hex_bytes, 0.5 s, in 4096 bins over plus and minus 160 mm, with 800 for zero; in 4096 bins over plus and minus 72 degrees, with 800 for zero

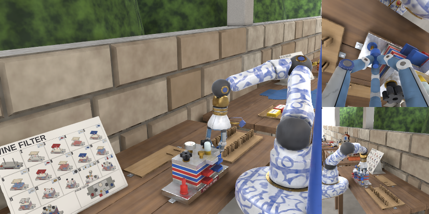R 205 524 1159, -6 100 -5, -69 -8 -72, 7, tips 0 -11 146, 11 6 146, -9 5 146. Base. Camera 630, -1 28 96, 100 5 0

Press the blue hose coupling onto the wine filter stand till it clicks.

8017F9843800800800FFF8007D481984582882C7C982882C800800800
